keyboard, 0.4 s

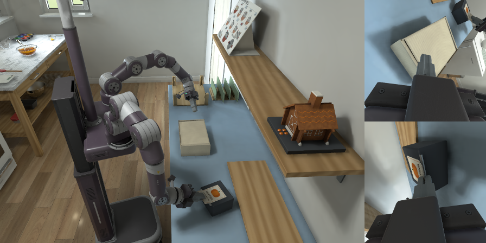R 86 909 704, 79 51 36, -46 86 -21, 3. L 82 852 1333, 23 58 -78, -58 -57 -59, 0. Base. Camera 997, 0 58 82, 100 0 0

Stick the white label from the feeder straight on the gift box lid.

R> d7 r25 w2 x3 L> d1 s1
